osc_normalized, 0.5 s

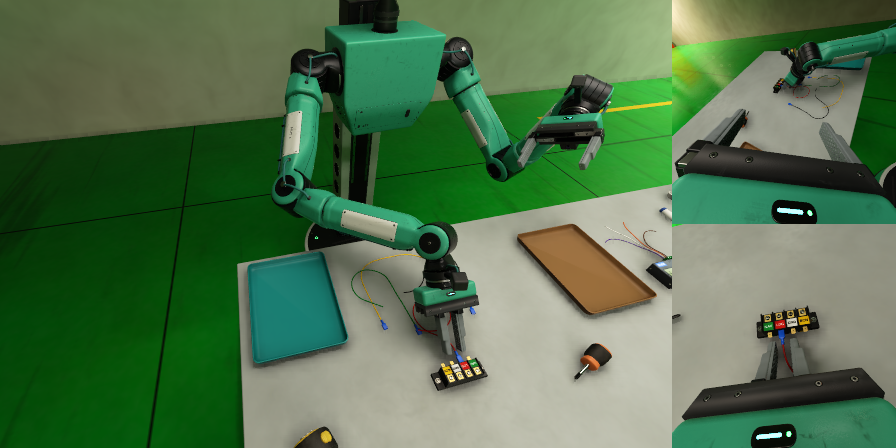R 854 -181 26, 70 -6 -71, -8 -100 0, 19. L 637 146 249, 49 -76 -43, -85 -32 -41, 110. Camera 1054 -495 622, -69 24 -68, 32 95 1

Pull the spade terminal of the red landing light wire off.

[0.008, -0.005, -0.010, 0.000, 0.001, 0.007, 0.99, 0.000, 0.000, 0.000, 0.000, 0.000, 0.000, -1.00]
